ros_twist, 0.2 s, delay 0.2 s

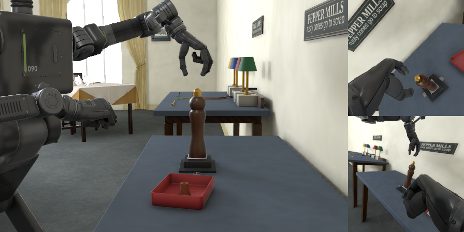R 280 35 165, -9 65 -75, 57 65 50, 0, tips 21 44 80, 17 48 124, 6 43 75, -10 41 66, -22 39 60. L 446 299 317, 0 0 -100, -98 -20 0, 44, tips 15 -18 124, 24 -76 125, 7 -76 125, -10 -40 64, -22 -40 58. Base. Camera 975 -862 355, -46 88 -14, 89 46 -1

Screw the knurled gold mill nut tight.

right_twist: {linear: {x: -0.002, y: 0.002, z: 0.000}, angular: {x: 0.00, y: 0.00, z: 0.00}}
right_gripper: {position: 0.000}
right_thumb: {thumb_x: 0.000, thumb_y: 0.000, thumb_z: 0.000}
right_index: {index_x: 0.000, index_y: 0.000, index_z: 0.000}
right_middle: {middle_x: 0.000, middle_y: 0.000, middle_z: 0.000}
right_ring: {ring_x: 0.000, ring_y: 0.000, ring_z: 0.000}
right_little: {little_x: 0.000, little_y: 0.000, little_z: 0.000}
left_twist: {linear: {x: -0.035, y: 0.026, z: 0.023}, angular: {x: -0.01, y: -0.02, z: -0.10}}
left_gripper: {position: 0.060}
left_thumb: {thumb_x: 0.000, thumb_y: 0.000, thumb_z: 0.000}
left_index: {index_x: 0.000, index_y: 0.000, index_z: 0.000}
left_middle: {middle_x: 0.000, middle_y: 0.000, middle_z: 0.000}
left_ring: {ring_x: 0.000, ring_y: 0.000, ring_z: 0.000}
left_little: {little_x: 0.004, little_y: 0.001, little_z: 0.005}
cmd_vel: {linear: {x: 0.000, y: 0.000}, angular: {z: 0.00}}
